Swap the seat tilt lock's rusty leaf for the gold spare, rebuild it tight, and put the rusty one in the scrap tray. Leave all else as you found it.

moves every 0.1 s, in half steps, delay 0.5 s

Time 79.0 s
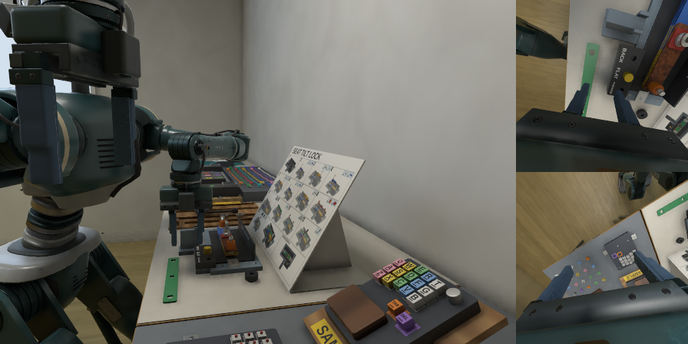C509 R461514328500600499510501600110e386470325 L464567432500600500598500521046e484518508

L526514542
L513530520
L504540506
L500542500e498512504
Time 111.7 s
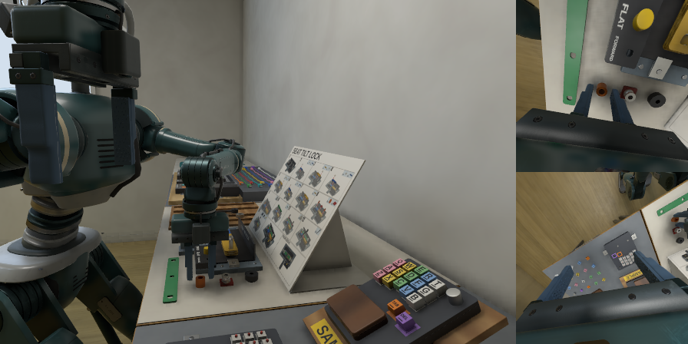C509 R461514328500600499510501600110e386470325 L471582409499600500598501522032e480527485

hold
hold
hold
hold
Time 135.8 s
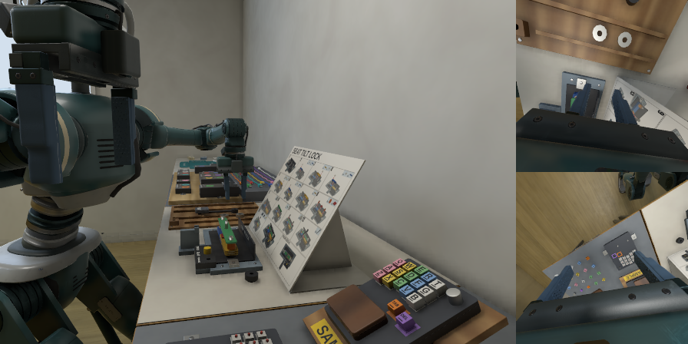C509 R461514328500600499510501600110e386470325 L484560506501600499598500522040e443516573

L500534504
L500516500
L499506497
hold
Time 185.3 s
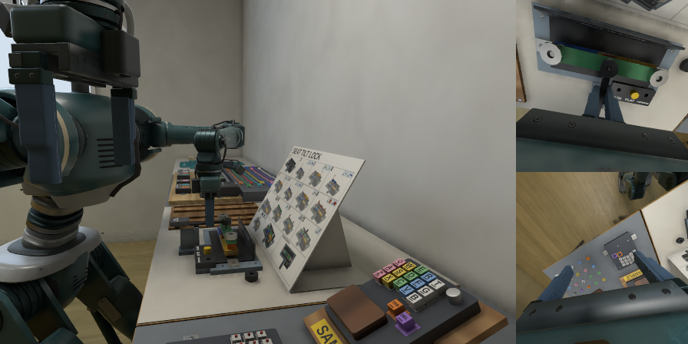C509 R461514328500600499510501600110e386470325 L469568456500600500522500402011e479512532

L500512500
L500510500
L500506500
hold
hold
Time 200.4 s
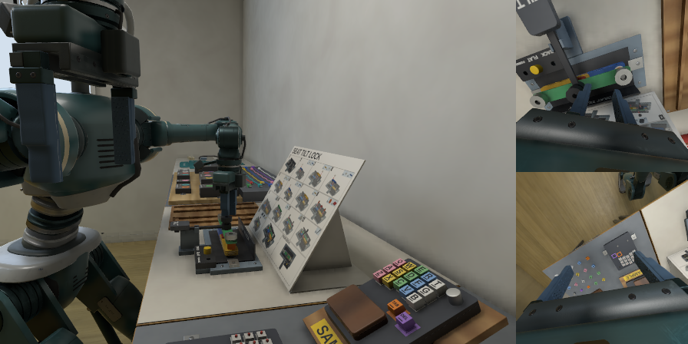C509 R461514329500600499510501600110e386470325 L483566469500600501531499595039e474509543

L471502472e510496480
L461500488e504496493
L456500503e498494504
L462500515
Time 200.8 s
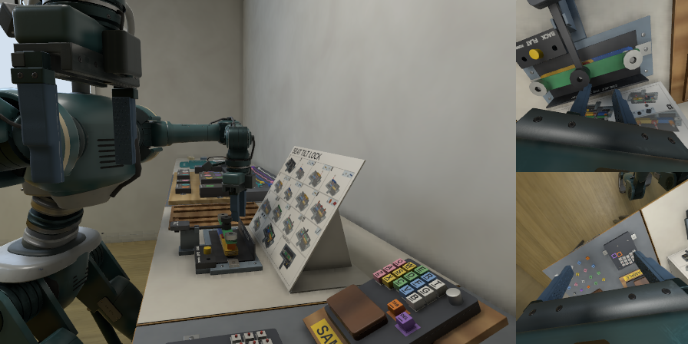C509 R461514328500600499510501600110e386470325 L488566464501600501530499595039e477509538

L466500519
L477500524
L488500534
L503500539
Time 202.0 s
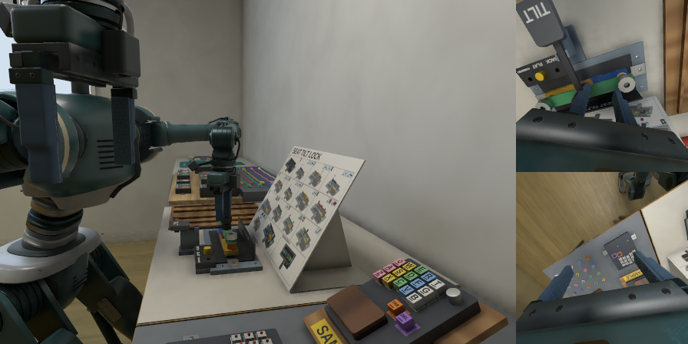C509 R460514328501600499510501600110e386471325 L479566469499600501531499595039e473509544

L497500461
L482500464
L471500472
L462500486
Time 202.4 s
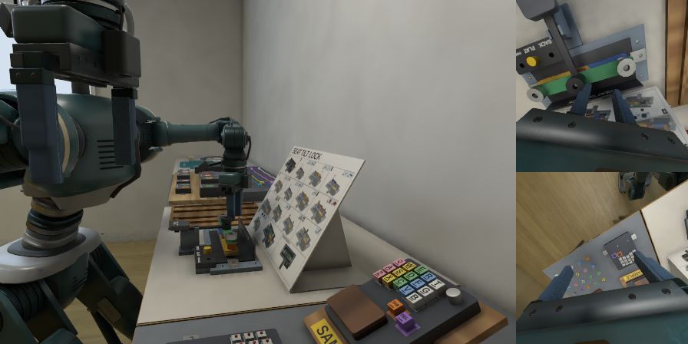C509 R461514328500600499510501600110e386471325 L486566468500600502531499595039e475509541

L458500499
L470500501
L484500492e504496491
L494500490499502502500e503492495
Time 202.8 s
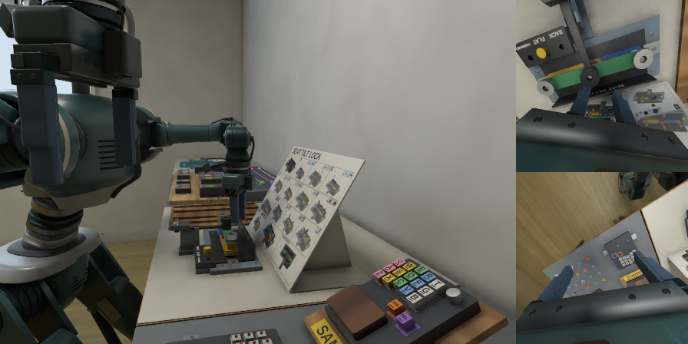C509 R461514328500600499510501600110e386471325 L487566461502600501530499595040e478509535

L498500495
hold
L500498500500500500460
hold
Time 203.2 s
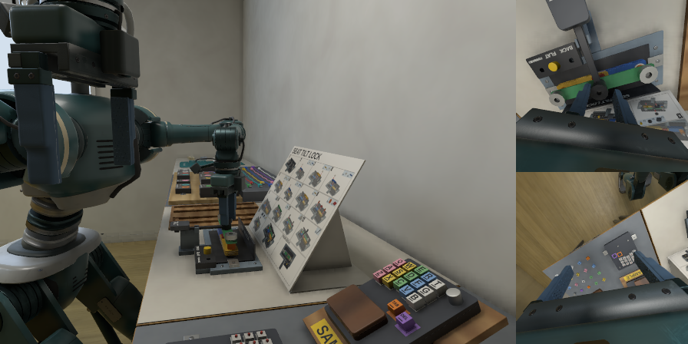C509 R461514328500600499510501600110e386470325 L480566459501600501530499595040e478509534

hold
hold
hold
hold
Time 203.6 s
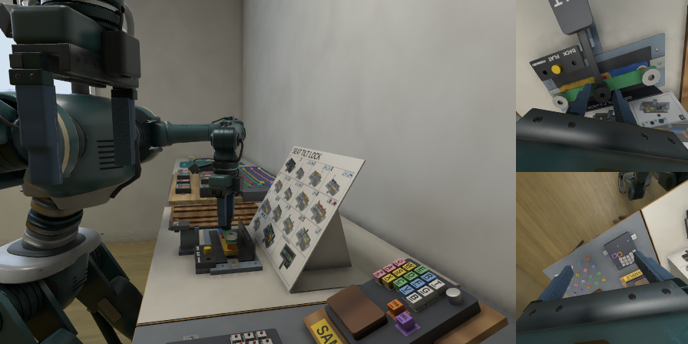C509 R461514328500600499510501600110e386471325 L480566459500600500531500595040e478508534

L500500500500542500500
L500500500500584500500
L501500498500602500500
L501500498500604500500
L501500498500606500500
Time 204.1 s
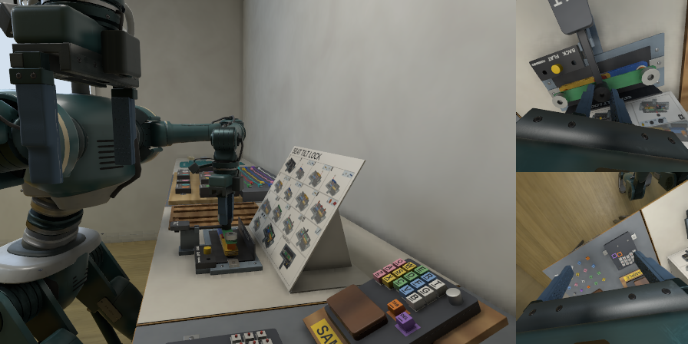C509 R461514328500600499510501600110e386471325 L480566459500600501531499595029e478508534

L501500498501606498500e501496498
L499500497501604498500
L499500497501604498500
L499500497501606498500
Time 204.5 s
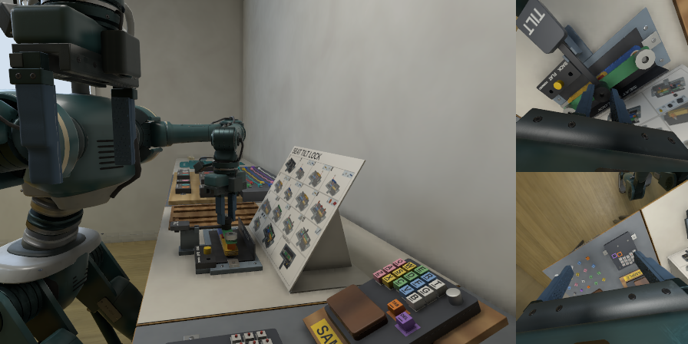C509 R461514328500600499510501600110e386471325 L480566459500600500583500556029e478510534

L499500497501606498500
L499500497501606498500e501496498
L499500497499606497500
L498502499498604499500
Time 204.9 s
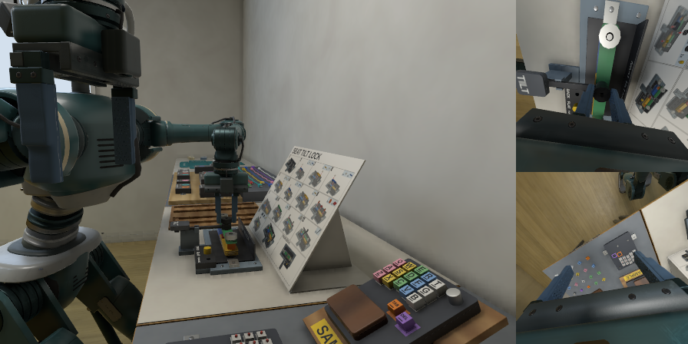C509 R461514328500600499510501600110e386470325 L480566459500600500600500493029e478510534

L498502499498598499500
L500502500500564500500
L500500500500526500500
hold
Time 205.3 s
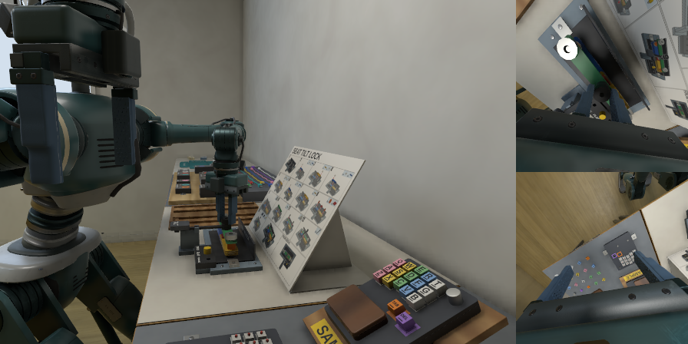C509 R461514328500600499510501600110e386471325 L480566459500600501568501426029e478510534

hold
L503500499501530498500
L503500499501558498500
L503502499501572498500e501496498
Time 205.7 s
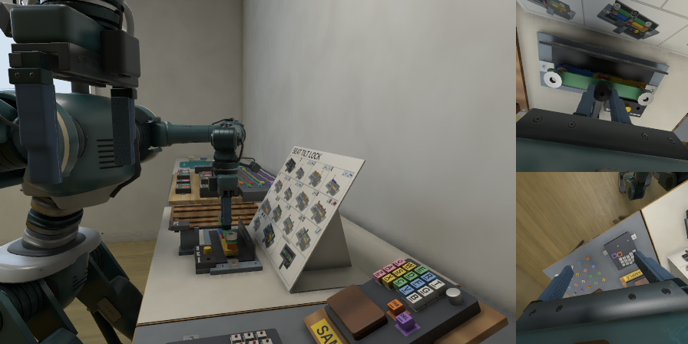C509 R461514328500600499510501600110e386471325 L480566459500600500519500402027e478510534

L501502498500570500500
L501502498500548500500
hold
hold
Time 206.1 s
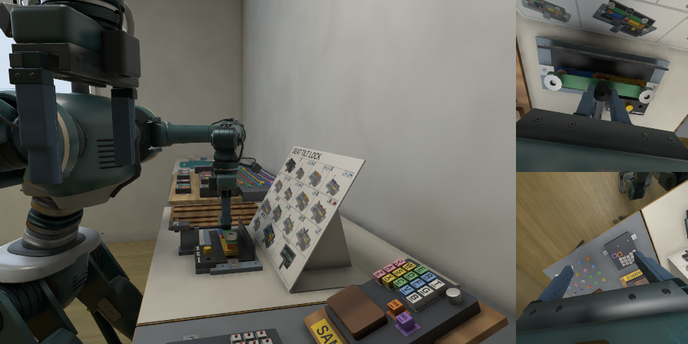C509 R461514328500600499510501600110e386471325 L480566459500600500505500400027e478510534

hold
L501502498500506500513
hold
hold
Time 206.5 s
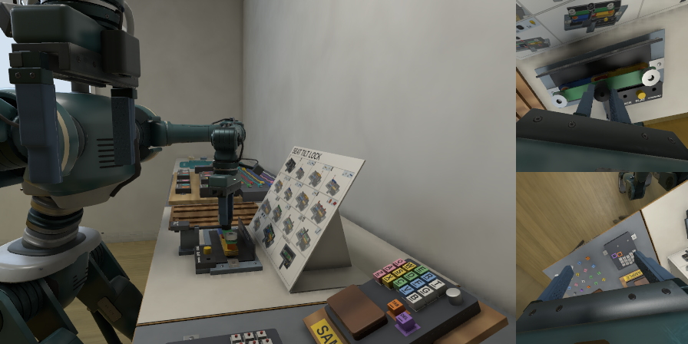C509 R461514328500600499510501600110e386470325 L480566459500600501469500405027e478510534

hold
L500494500
L500486500
L500472500500500500530
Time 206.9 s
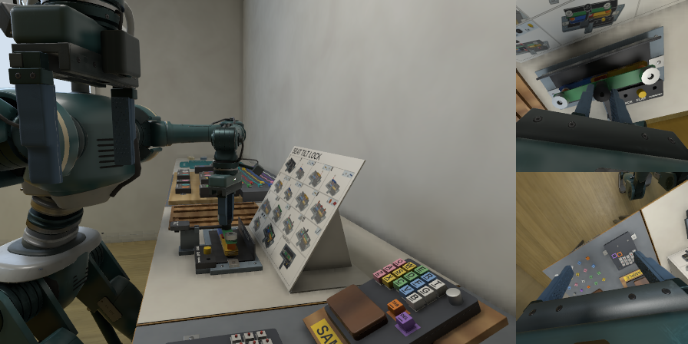C509 R461514328500600499510501600110e386470325 L480567458500600501467500405039e478510534

L500458500
L497442501
L490428502
L475422501e496454500
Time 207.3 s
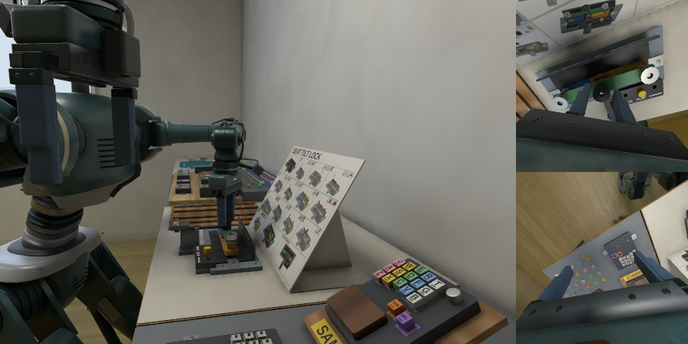C509 R461514328500600499510501600110e386470325 L480565458500600501466500406040e478509534

L453428501
L437444502
L434464503500500500500
L445480504
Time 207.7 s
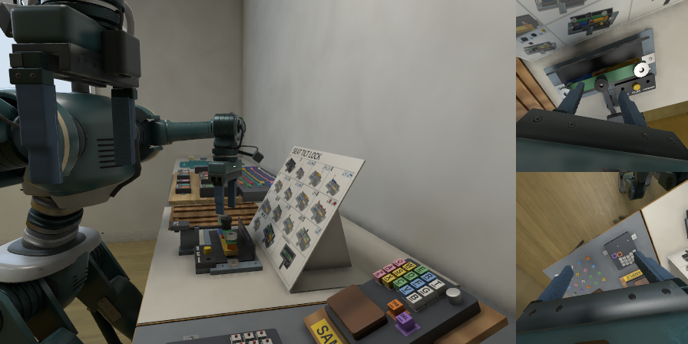C509 R461514328500600499510501600110e386470325 L479554458500600500466500406070e478504534

L462490501
L478494500
hold
hold
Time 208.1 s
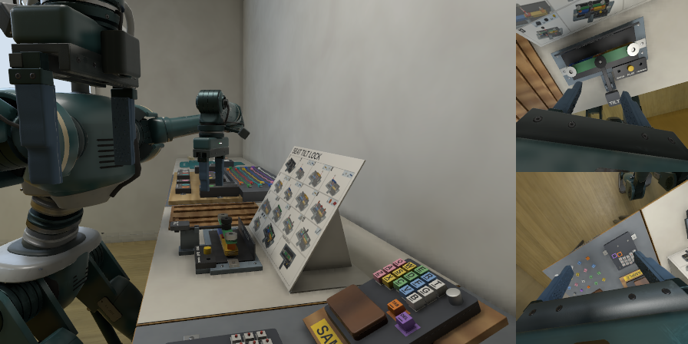C509 R461514328500600499510501600110e386470325 L467542459500600501467501406070e477496534

hold
hold
hold
hold
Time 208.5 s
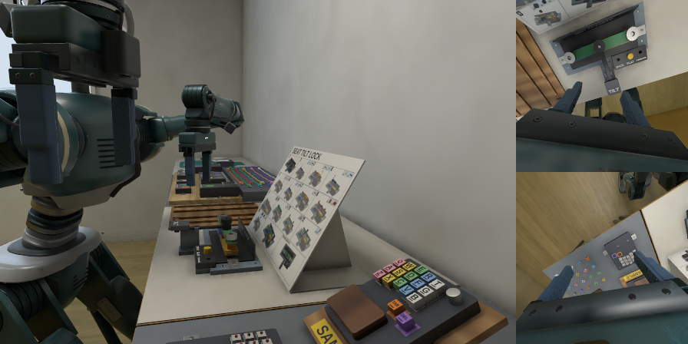C509 R461514328500600499510501600110e386470325 L462540459500600501467501406070e477495533

hold
hold
hold
hold
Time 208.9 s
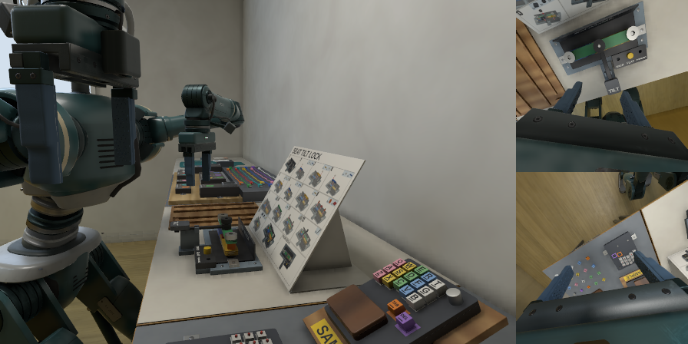C509 R461514328500600499510501600110e386470325 L462540459500600501467501406070e477495533

hold
hold
hold
hold
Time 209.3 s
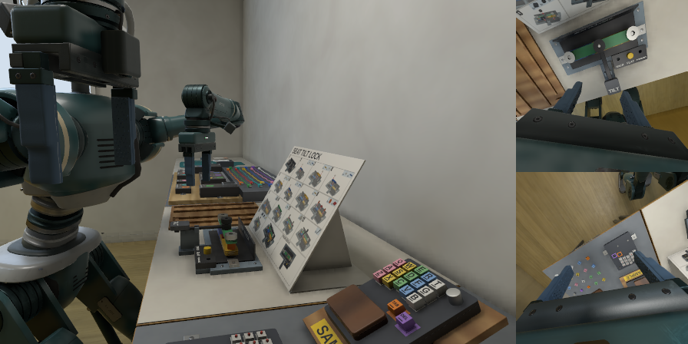C509 R461514328500600499510501600110e386470325 L462540459500600501467501406070e477495533

done
